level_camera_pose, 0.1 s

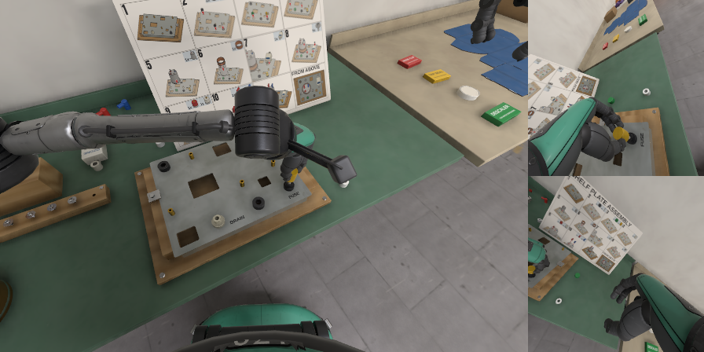R 311 132 309, 3 100 -1, -37 2 93, 36, tips 15 21 125, 24 72 125, 7 72 125, -10 40 66, -21 39 59. L 59 363 270, -2 100 2, -55 1 -83, 16, tips 14 -29 124, 24 -60 126, 6 -60 125, -10 -43 56, -22 -42 51. Base. Head -2 47. Camera 470, 0 82 57, 100 -1 0
R578533327503600499463502593036t500500500i500500500m500500500r500500500l500500500 L515591318498600502445501417016t500500500i500500500m500500500r500500500l500500500 B500500500 E500500

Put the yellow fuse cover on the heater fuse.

Rl501500500 L515592317494600505445501417001t503486496i498511496m500503499r499500500l501501501
